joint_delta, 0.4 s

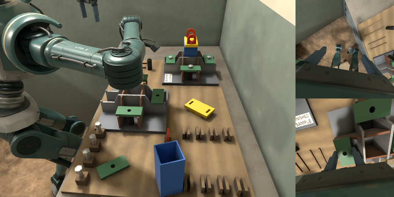R joints 89 78 -88 128 -89 91 -80, 342 -308 114, 0 0 -100, -76 -65 0, 43. L joints 112 33 -88 104 -68 99 -107, 404 102 266, 0 0 -100, 0 -100 0, 110. Torso joints 321. Base. Camera -110 -890 549, 52 61 -60, 73 -68 -5

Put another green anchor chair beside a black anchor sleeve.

R481499490499479481502490 L500500500501500500500500 B500500500
